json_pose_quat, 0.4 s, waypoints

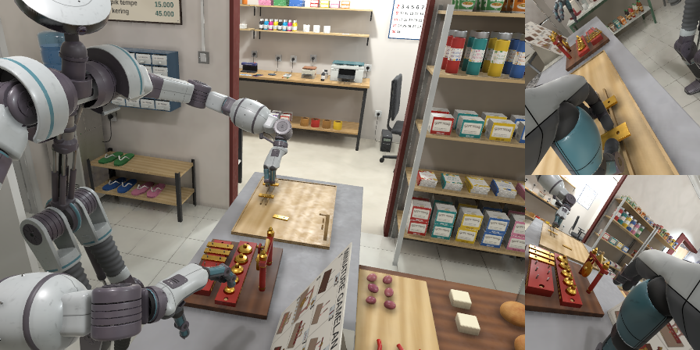R 620 -355 994, 22 43 -87, 37 79 49, 119, tips 21 -14 152, 30 130 154, 6 130 154. L 546 506 893, 0 -4 -100, -5 100 -4, 6, tips 24 -38 133, 27 -74 135, 9 -54 85. Base. Camera 909 -969 1620, -24 88 -41, 96 28 4
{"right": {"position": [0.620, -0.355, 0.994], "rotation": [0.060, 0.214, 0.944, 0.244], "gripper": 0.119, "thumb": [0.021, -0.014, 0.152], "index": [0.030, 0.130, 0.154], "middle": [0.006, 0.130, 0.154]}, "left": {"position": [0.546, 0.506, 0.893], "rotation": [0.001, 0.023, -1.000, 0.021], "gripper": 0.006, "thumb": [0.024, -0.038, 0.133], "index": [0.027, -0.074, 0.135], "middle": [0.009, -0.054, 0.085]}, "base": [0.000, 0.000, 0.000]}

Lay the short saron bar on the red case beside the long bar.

{"right": {"middle": [0.006, 0.130, 0.155]}, "left": {"position": [0.546, 0.505, 0.907], "rotation": [0.002, 0.022, -1.000, 0.021], "gripper": 0.000, "thumb": [0.025, -0.047, 0.131], "index": [0.028, -0.066, 0.132], "middle": [0.009, -0.055, 0.081]}}
